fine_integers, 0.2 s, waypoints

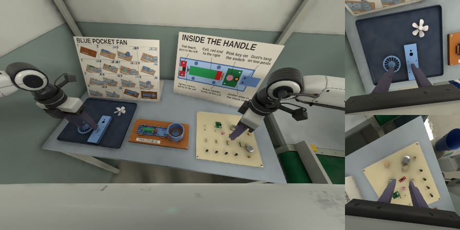R 365 -271 50, 0 0 -100, -75 67 0, 46. L 400 383 45, 0 0 -100, -15 -99 0, 62. Base. Head 0 55. Camera 142 0 496, 57 0 -82, 0 -100 0
36484,-27071,5033,12821,-28658,8,4635,39991,38265,4532,31299,-2369,-25,6194,0,0,0,3,9599

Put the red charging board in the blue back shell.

36376,-26966,5001,17206,-26258,13,4635,39973,38269,4485,31301,-2368,-31,6194,-1,-2,-2,-6,9595
